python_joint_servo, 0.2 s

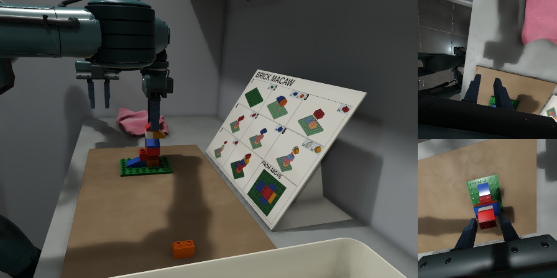R joints 92 2 -89 80 -88 92 79, 439 70 132, 0 0 -100, 0 100 0, 44. L joints 93 71 -85 138 -85 94 -22, 307 248 143, 1 1 -100, 100 0 1, 28. Torso joints 345. Base. Camera 349 -644 327, 30 90 -31, 95 -30 6
right.servo_j([1.611, 0.034, -1.556, 1.405, -1.530, 1.598, 1.375])
right.gripper.move(0.044)
left.servo_j([1.620, 1.233, -1.491, 2.403, -1.475, 1.647, -0.393])
left.gripper.move(0.028)
torso.move(0.345)
base.move(0.000, 0.000, 0.000)

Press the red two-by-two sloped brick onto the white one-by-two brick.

pass
